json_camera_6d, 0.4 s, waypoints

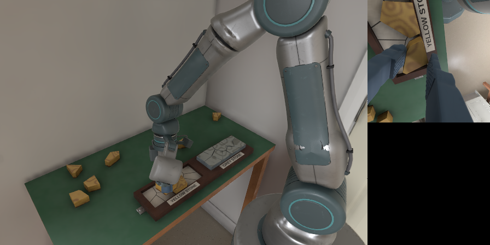R -51 193 732, 0 94 33, 23 32 -92, 37. Base. Camera 643, 5 -83 -55
{"arm": {"position": [-0.051, 0.193, 0.732], "rotation": [0.974, -0.074, 0.215, 0.227, 0.319, -0.920], "gripper": 0.037}, "base": [0.000, 0.000, 0.000]}

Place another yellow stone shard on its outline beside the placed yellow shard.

{"arm": {"position": [-0.051, 0.207, 0.742], "rotation": [0.974, -0.074, 0.216, 0.228, 0.310, -0.923], "gripper": 0.029}, "base": [0.000, 0.000, 0.000]}
